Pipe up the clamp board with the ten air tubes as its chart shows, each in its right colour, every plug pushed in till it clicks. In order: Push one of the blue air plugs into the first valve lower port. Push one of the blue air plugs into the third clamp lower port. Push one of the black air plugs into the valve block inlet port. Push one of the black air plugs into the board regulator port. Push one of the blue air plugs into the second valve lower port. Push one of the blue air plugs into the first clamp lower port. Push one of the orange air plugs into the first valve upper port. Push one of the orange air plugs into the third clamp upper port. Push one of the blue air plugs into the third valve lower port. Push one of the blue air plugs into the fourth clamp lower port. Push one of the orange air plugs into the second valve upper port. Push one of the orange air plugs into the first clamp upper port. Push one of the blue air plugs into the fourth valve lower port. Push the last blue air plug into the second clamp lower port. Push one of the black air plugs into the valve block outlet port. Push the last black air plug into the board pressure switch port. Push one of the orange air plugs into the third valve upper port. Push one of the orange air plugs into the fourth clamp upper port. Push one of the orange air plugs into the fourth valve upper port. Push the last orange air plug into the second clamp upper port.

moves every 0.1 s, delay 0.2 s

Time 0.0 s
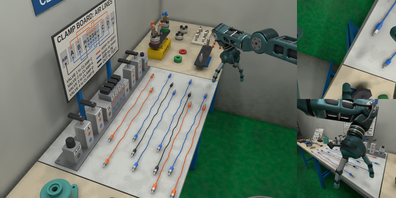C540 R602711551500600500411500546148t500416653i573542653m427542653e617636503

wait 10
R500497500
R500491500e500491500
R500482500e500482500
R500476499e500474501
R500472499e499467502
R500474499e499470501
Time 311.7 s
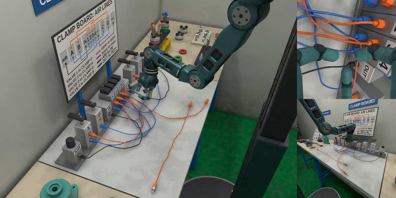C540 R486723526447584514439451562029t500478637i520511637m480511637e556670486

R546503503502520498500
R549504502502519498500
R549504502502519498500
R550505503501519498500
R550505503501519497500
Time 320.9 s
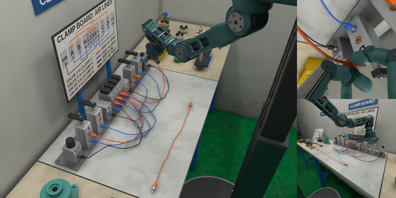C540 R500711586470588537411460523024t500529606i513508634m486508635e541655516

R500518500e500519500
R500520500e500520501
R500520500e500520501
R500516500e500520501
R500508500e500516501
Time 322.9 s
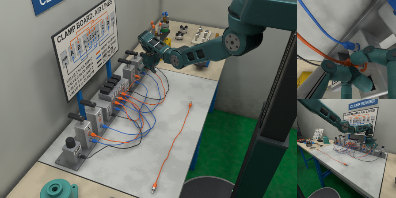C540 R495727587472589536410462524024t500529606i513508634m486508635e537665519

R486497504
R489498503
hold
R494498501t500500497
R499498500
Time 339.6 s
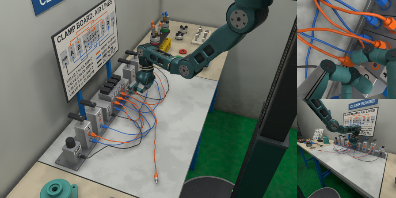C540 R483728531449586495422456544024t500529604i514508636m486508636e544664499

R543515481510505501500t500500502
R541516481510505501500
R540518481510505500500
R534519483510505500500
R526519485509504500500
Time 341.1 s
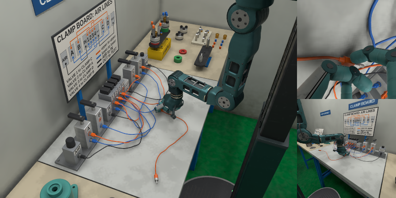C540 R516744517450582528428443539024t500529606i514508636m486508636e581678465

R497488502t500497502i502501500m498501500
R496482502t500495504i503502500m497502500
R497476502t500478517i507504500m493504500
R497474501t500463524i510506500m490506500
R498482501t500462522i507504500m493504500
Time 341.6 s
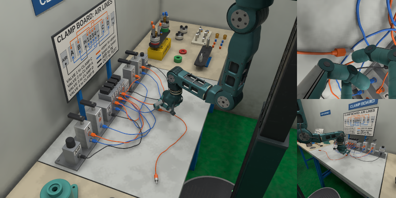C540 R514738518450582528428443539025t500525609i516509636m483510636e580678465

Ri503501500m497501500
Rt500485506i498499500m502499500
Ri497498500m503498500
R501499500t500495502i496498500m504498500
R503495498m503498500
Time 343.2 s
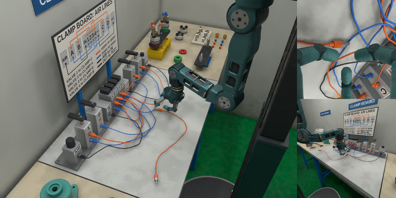C540 R516733517450582528428443539028t500479637i520511636m480511636e581678464

Rt500519489
Rt500518488
Rt500516486
Rt500515486
Rt500514487
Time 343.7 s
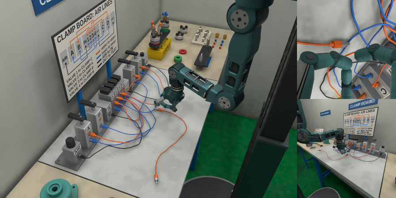C540 R516734517450582528428443539016t500503631i520511636m480511636e581678464

Rt500512488
Rt500511488
Rt500508491
hold
R500501500t500502499
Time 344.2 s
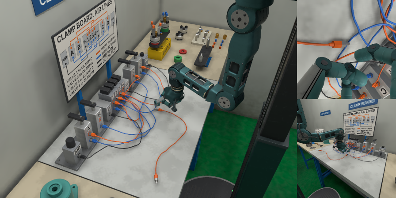C540 R516734517450582528428443539030t500525610i520511636m480511636e581678464

R501503500499495500500
R502507501499489500500
R503518502500487501500
R504528503500488500500
R503527501500492500500
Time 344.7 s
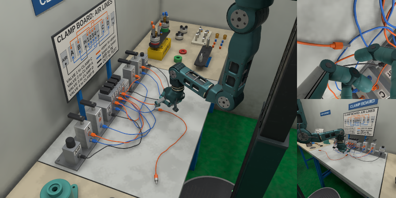C540 R516735517448582523425443534033t500529606i520511636m480511636e581678464

R501518500
R500510500
R500505500
R500502500
hold
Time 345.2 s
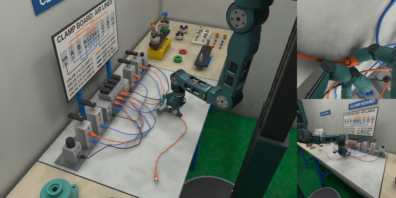C540 R517746518445582516422442525033t500529606i520511636m480511636e580678465

hold
hold
hold
Rt500500501i494496502m506496502
Ri492495498m508495498
Ri489494492m511494492
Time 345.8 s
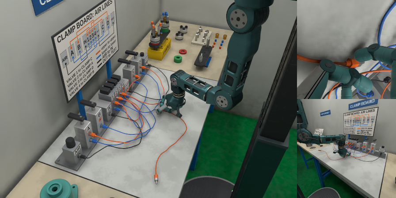C540 R517747518445582517422442525033t500529606i520511636m480511636e580678465

Ri489494491m511494491
Ri489494491m511494491
Ri489494491m511494491
hold
Rt500500497
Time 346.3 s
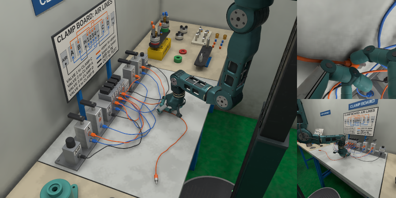C540 R517747518445582517422442525025t500529607i514508634m486508635e580678465

hold
Rt500499497
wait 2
R498491501499500501500
R493481503498501502500
R482474509496501502500
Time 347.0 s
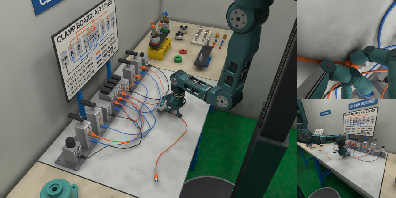C540 R517747518445582517422442525024t500529603i514508634m486508634e580678465

R471472514493501501500
R463473518491501501500
R460477519491501500500
R459481519492501500500
R459483518491500500500
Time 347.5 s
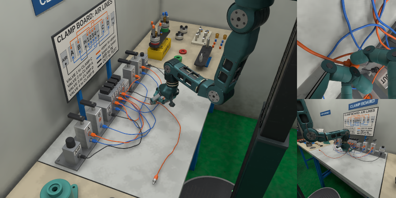C540 R506734522443581510424443532024t500528603i514508634m486508634e571677475

R458485517490500498500
R458487515489501497500
R468493509490501496500
R481499503492500495500
R491503498495500496500
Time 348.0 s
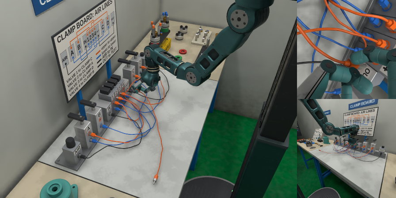C540 R484726531445583497423451542024t500528603i514508634m486508634e549667495

R496503497498500497500
R500502497
R500500499
hold
hold
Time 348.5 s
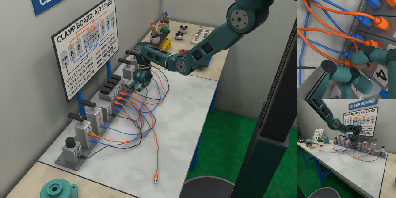C540 R478726531450586490421460546024t500528603i514508634m486508634e541661501

hold
R498500501501499496500
R496500502503497493500
R494500502502498495500
R494500502
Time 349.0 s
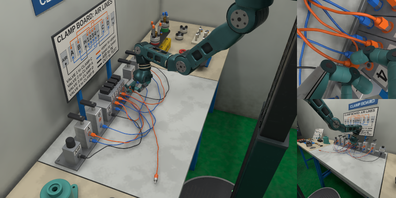C540 R478726531452587490420461545024t500528603i514508634m486508634e540660501

R494500503500500499500
R493499503
R492500503
R491499504
R489499504
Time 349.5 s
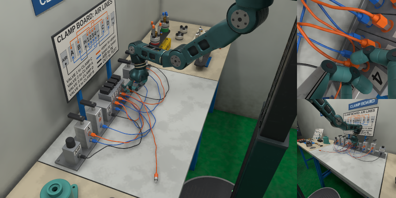C540 R475727533457590490417465543024t500528603i514508634m486508634e534655504

R487499505
R486498506
R486498507t500500501
hold
Rt500501502
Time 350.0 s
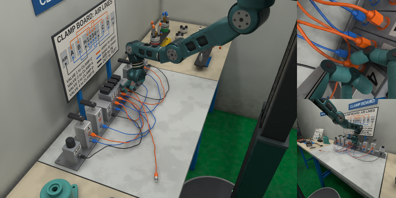C540 R472727534458590490417466543024t500528603i514508633m486508633e530649507

R495497503t500501502
R499497501
R502498500t500500498
R504498499
hold
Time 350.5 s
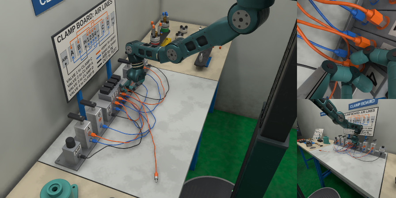C540 R472727534457590491417465543024t500529606i514508633m486508633e531650506

hold
hold
hold
R504498499500500501500i494497496m506497496
R505496500501500502500i499500500m501500500
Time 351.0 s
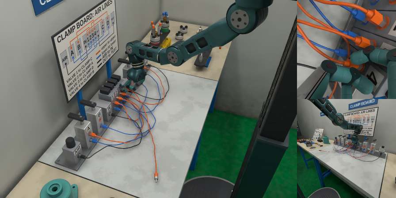C540 R472727534457590491417464543024t500529603i514508634m486508634e532652505

R508493501502498505500t500499501i501500500m499500500
R510491500503496507500t500498501i501501499m499501499
R511490496504491509500t500497501i501500498m498501499
R511493490505487509500t500481517i506503501m493504501
R510497483505484508500t500467524i511506502m489506502
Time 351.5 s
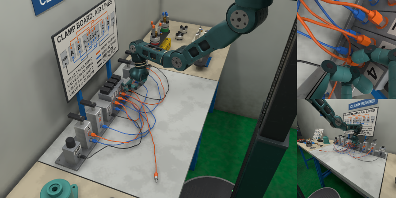C540 R475724534452587492418458539025t500528604i515509635m485508634e537658502

R510499477505483507500t500465524i509505502m491505502
R510500471505482506500t500471515i505503501m496502501
R511501467505482506500t500481509i500500501m500500501
R512502463504482505500t500488505i498499501m502499501
R513502460504481504500i497498500m503498500
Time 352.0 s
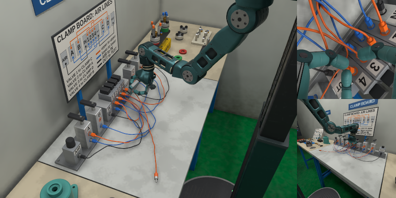C540 R480722524443581484418444511027t500491631i524514636m475514636e548668492

R512502457504481503500t500497501i496498500m504498500
R512503455504482503500i496498500m504498500
R513504453504482502500
R513504451504481502500
R513504450503481502500
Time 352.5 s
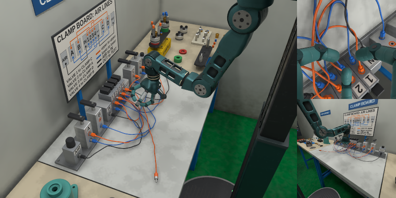C540 R486723502445579472423439479030t500478636i521512636m479512637e559675479

R513504449503481502500
R513504449503481501500
R513505449503481501500
R512505449502481501500
R512505450502481501500
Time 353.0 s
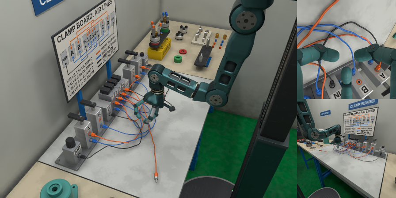C540 R494725475455580460437440450028t500478636i519511637m481511637e571678469

R512506451502481501500
R511505452502480501500
R510505454502480501500
R510506456501481501500
R509506459501481500500
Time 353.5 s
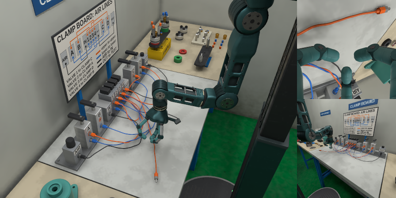C540 R501728448470582451460442429028t500478636i519511637m481511637e577678466

R508506462501481500500
R507505466500481500500
R506505471500481499500
R504506479499485498500
R503506486498491497500
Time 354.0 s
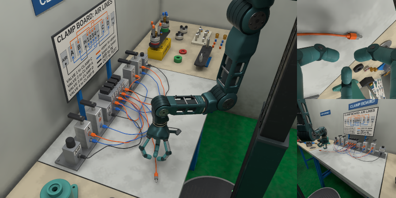C540 R506731427487583445488444418028t500478636i519511637m481511637e573678464

R502504493498496497500
hold
R500500500500500500500
hold
Rt500506505
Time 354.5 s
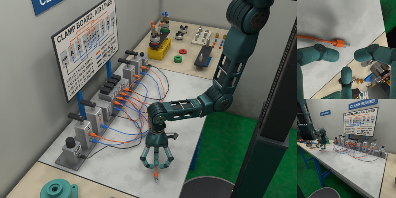C540 R507733420500582443498443418028t500478636i519511637m481511637e569678462

Rt500507507
Rt500512501
Rt500519490
Rt500519490
Rt500518488
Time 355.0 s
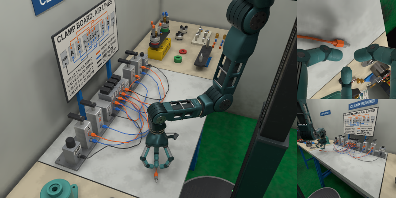C540 R508734420499582443498443418023t500486642i519511637m481511637e569678462

Rt500516487
Rt500515486
Rt500514486
Rt500512487
Rt500511488
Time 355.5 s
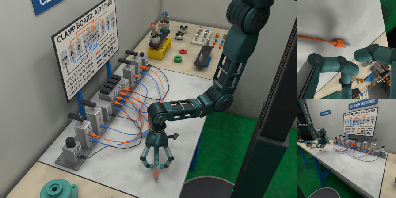C540 R508733420499582443498443418022t500514622i519511637m481511637e569678462

hold
hold
R500517500
R500532501500501500500
R500531501t500500501
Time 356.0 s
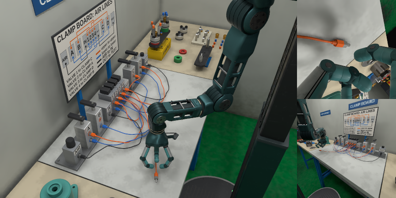C540 R508733420499582443498443418032t500529606i519511637m481511637e569678462

R500520500
R500512500
R501506500
R500502500t500500499
Rt500500498
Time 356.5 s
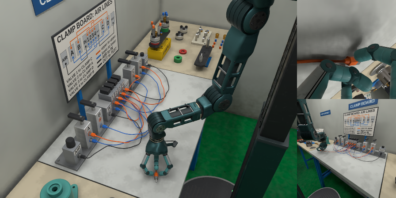C540 R507746420499582443498443418032t500529607i519511637m481511637e568678462

Rt500500499
hold
Rt500500501i494496502m506496502
hold
Ri489494492m511494492
R501501501500500500500i489494491m507496501
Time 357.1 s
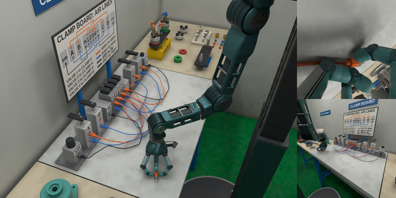C540 R507746420499582443498443418029t500529606i517510638m483510638e568677462

Rm510494494
Rt500500498m511494491
Rm511494490
hold
Ri490494494m510494492
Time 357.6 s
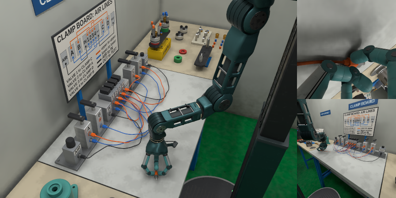C540 R507746420498582443498443418024t500529605i514508636m487508637e569678462

hold
Rt500500501
hold
hold
R499493501500502499500
